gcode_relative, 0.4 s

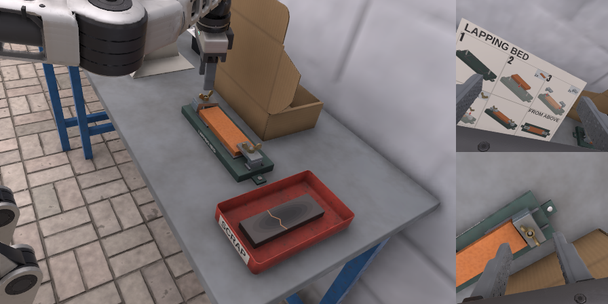R 586 -193 959, 6 8 -100, 39 91 10, 48. L 439 305 1221, 91 -21 -37, -9 -95 32, 110. Camera 174 -745 1335, 52 55 -65, 80 -59 14

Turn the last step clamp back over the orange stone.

T1 G91 G1 X3.8 Y-0.8 Z-5.4 A-2.2 B2.4 C15.7 S48.2
